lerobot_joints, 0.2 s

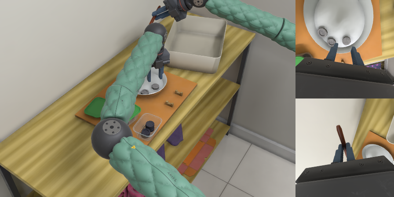R joints 95 44 -75 81 86 -51 85, 1041 -243 261, 71 47 -53, -34 -43 -83, 11. L joints 98 10 -89 70 96 -95 40, 897 -111 80, 0 0 -100, -33 -94 0, 42. Torso joints 448. Camera 72 632 972, 56 -48 -67, -65 -76 0
{"right_j1.pos": 95.1, "right_j2.pos": 44.0, "right_j3.pos": -75.2, "right_j4.pos": 80.7, "right_j5.pos": 86.0, "right_j6.pos": -50.5, "right_j7.pos": 84.7, "right_grip.pos": 10, "left_j1.pos": 97.7, "left_j2.pos": 10.4, "left_j3.pos": -88.6, "left_j4.pos": 70.1, "left_j5.pos": 95.6, "left_j6.pos": -94.8, "left_j7.pos": 40.4, "left_grip.pos": 38, "t1.pos": 447.8}

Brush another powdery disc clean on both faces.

{"right_j1.pos": 95.1, "right_j2.pos": 44.0, "right_j3.pos": -75.2, "right_j4.pos": 80.8, "right_j5.pos": 85.9, "right_j6.pos": -50.5, "right_j7.pos": 84.8, "right_grip.pos": 0, "left_j1.pos": 96.3, "left_j2.pos": 9.6, "left_j3.pos": -89.0, "left_j4.pos": 68.9, "left_j5.pos": 94.3, "left_j6.pos": -93.4, "left_j7.pos": 42.4, "left_grip.pos": 38, "t1.pos": 447.6}
